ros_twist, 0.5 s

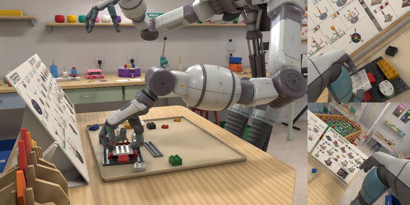R 646 -302 427, 0 0 -100, 100 0 0, 119, tips 21 -14 152, 30 130 154, 6 130 155. L 776 294 38, 0 -3 -100, -97 26 -1, 33, tips 22 -21 139, 23 -93 141, 8 -55 80. Camera 1064 1140 390, -42 -88 -22, -90 43 -1

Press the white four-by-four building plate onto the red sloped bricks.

right_twist: {linear: {x: 0.000, y: 0.000, z: 0.000}, angular: {x: 0.00, y: 0.00, z: 0.00}}
right_gripper: {position: 0.119}
right_thumb: {thumb_x: 0.000, thumb_y: 0.000, thumb_z: 0.000}
right_index: {index_x: 0.000, index_y: 0.000, index_z: 0.000}
right_middle: {middle_x: 0.000, middle_y: 0.000, middle_z: 0.000}
left_twist: {linear: {x: 0.000, y: 0.002, z: 0.050}, angular: {x: 0.01, y: -0.01, z: 0.00}}
left_gripper: {position: 0.035}
left_thumb: {thumb_x: -0.004, thumb_y: 0.023, thumb_z: 0.004}
left_index: {index_x: -0.003, index_y: -0.017, index_z: 0.004}
left_middle: {middle_x: 0.000, middle_y: 0.000, middle_z: -0.003}
